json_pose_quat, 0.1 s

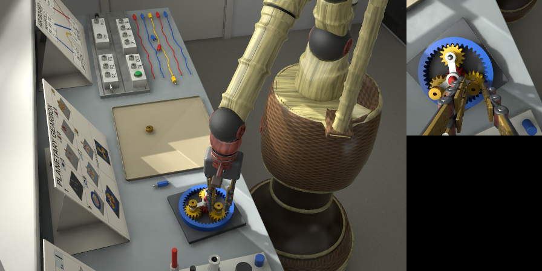R 303 511 75, 0 0 -100, -100 6 0, 28. Base. Camera 265 1357 1085, 8 -73 -67, -99 -14 4
{"arm": {"position": [0.303, 0.511, 0.075], "rotation": [0.001, -0.687, 0.727, 0.001], "gripper": 0.028}, "base": [0.000, 0.000, 0.000]}

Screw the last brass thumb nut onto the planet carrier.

{"arm": {"position": [0.305, 0.509, 0.081], "rotation": [0.001, -0.690, 0.724, 0.001], "gripper": 0.029}}
